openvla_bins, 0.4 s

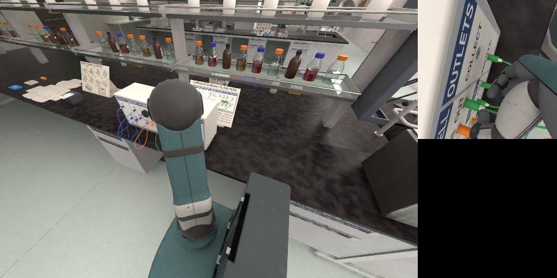R -152 -69 845, -46 -25 85, 43 77 46, 12, tips 17 28 107, 17 66 108, 6 43 74. Base. Head -66 46. Camera 1559, 0 -70 -72

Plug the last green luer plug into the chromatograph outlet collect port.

108 148 89 145 106 66 32 128 128 128 128 128 128 128 128 128 128 128 128 128 128
